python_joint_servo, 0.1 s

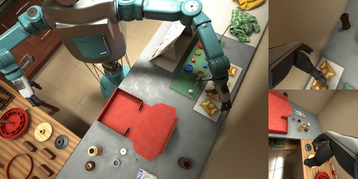R joints 84 55 -55 122 73 -92 44, 451 -217 302, -4 -2 -100, 96 27 -4, 62, tips 15 8 124, 21 85 125, 4 85 125. L joints 116 79 -121 69 83 -48 24, 488 656 182, -1 -1 -100, -86 -50 1, 96, tips 16 13 123, 21 -106 124, 4 -107 125. Torso joints 376. Base. Camera 712 312 984, -36 -8 -93, 2 99 -10
right.servo_j([1.463, 0.964, -0.956, 2.126, 1.274, -1.608, 0.776])
right.gripper.move(0.062)
right.move_thumb(0.015, 0.008, 0.124)
right.move_index(0.021, 0.085, 0.125)
right.move_middle(0.004, 0.085, 0.125)
left.servo_j([2.030, 1.386, -2.115, 1.203, 1.448, -0.840, 0.427])
left.gripper.move(0.096)
left.move_thumb(0.016, 0.013, 0.123)
left.move_index(0.021, -0.106, 0.124)
left.move_middle(0.004, -0.107, 0.125)
torso.move(0.376)
base.move(0.000, 0.000, 0.000)

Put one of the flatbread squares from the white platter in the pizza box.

left.servo_j([1.875, 1.336, -2.125, 1.064, 1.574, -0.688, 0.348])
left.move_index(0.021, -0.107, 0.123)
left.move_middle(0.005, -0.108, 0.125)
